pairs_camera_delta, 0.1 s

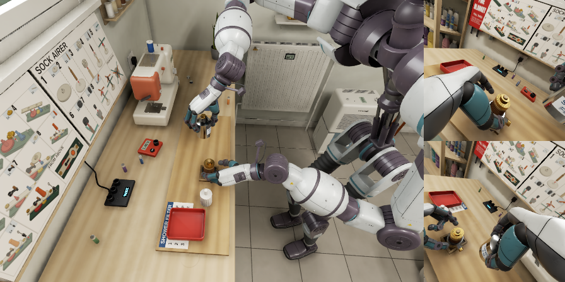R -35 -62 949, -1 68 74, -92 28 -27, 50, tips 21 17 153, 30 86 154, 6 89 155. L 6 112 943, -54 -9 83, 76 -47 45, 44, tips 22 -14 153, 21 -103 155, 8 -54 93. Camera 850, 1 -68 -74

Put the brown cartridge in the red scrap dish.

R: position x=+0 y=-1 z=-1 rotation rx=+0.1 ry=+0.0 rz=+0.1 grip=-15 thumb thumb_x=+2 thumb_y=+34 thumb_z=-7 index index_x=-1 index_y=-21 index_z=-6 middle middle_x=+1 middle_y=-14 middle_z=-4 | L: position x=+0 y=-1 z=+0 rotation rx=-0.1 ry=+0.1 rz=+0.0 grip=-3 thumb thumb_x=+0 thumb_y=-3 thumb_z=+0 index index_x=+0 index_y=+4 index_z=+0 middle middle_x=+0 middle_y=+0 middle_z=+1
